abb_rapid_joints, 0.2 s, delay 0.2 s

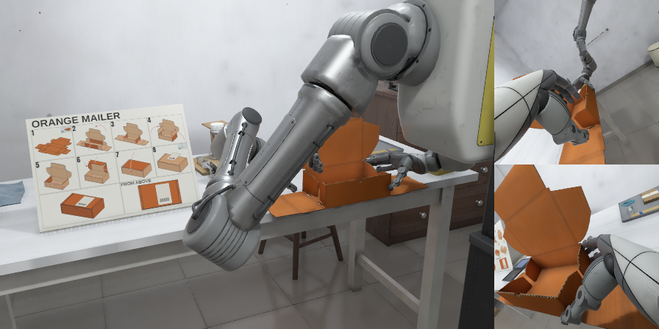R joints 49 61 -96 122 129 32 5, 478 -94 790, 0 89 -45, 100 1 3, 104, tips 8 -13 131, 27 132 124, 8 130 126, -13 119 129. L joints -3 42 -7 129 99 -67 -54, 411 174 854, 6 -52 -85, -10 84 -53, 64, tips 12 -11 134, 25 -91 135, 7 -90 135, -11 -91 131. Torso joints 719. Base. Camera -555 670 1263, 89 -31 -32, -34 -94 -3
T_ROB_R: MoveAbsJ [49.1,61.3,-96.3,122.2,128.9,32.1,4.8], vmax, fine, tool0;
T_ROB_R: g_MoveTo 103.7;
T_ROB_R: Set_thumb [8.5,-13.2,130.7];
T_ROB_R: Set_index [26.8,131.8,123.5];
T_ROB_R: Set_middle [7.9,130.3,126.5];
T_ROB_R: Set_ring [-12.9,119.4,128.8];
T_ROB_L: MoveAbsJ [-2.6,42.1,-6.8,128.6,99.0,-66.8,-53.6], vmax, fine, tool0;
T_ROB_L: g_MoveTo 63.8;
T_ROB_L: Set_thumb [12.0,-10.5,133.6];
T_ROB_L: Set_index [25.3,-90.9,135.5];
T_ROB_L: Set_middle [6.5,-90.2,135.0];
T_ROB_L: Set_ring [-11.0,-91.4,131.1];
Set_torso [718.7];
Set_base [0.0,0.0,0.0];

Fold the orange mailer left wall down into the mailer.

T_ROB_R: MoveAbsJ [48.8,61.0,-96.2,121.8,128.8,31.7,5.4], vmax, fine, tool0;
T_ROB_R: Set_thumb [11.5,24.8,132.7];
T_ROB_R: Set_index [22.6,112.6,131.6];
T_ROB_R: Set_middle [3.7,105.3,131.4];
T_ROB_R: Set_ring [-11.0,114.3,130.5];
T_ROB_L: MoveAbsJ [-4.3,42.3,-4.9,127.7,101.2,-66.8,-56.0], vmax, fine, tool0;
T_ROB_L: g_MoveTo 63.2;
T_ROB_L: Set_thumb [12.0,-11.2,133.6];
T_ROB_L: Set_index [25.1,-90.9,135.3];
T_ROB_L: Set_middle [6.5,-90.3,135.0];
Set_base [-0.1,0.0,0.0];
